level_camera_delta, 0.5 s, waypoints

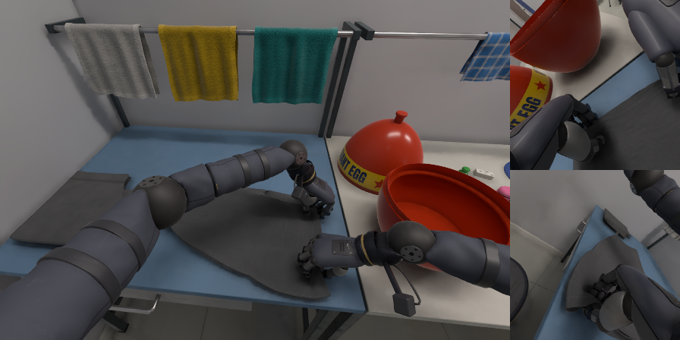R 144 532 223, -14 99 4, -96 -15 24, 14, tips 16 35 123, 21 63 125, 4 65 125, -13 60 122, -27 62 110. L 171 532 396, -10 99 1, -99 -10 10, 13, tips 15 -34 123, 21 -62 125, 4 -63 125, -12 -58 122, -28 -60 109. Base. Head 0 42. Camera 1328, 0 67 74, 100 0 0

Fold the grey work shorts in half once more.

R494504502500500505486t501518493i500490497m500494498r500500500l500500500 L492504502500500501487t502479492i499511497m500507498r500500500l500500500 B500500500
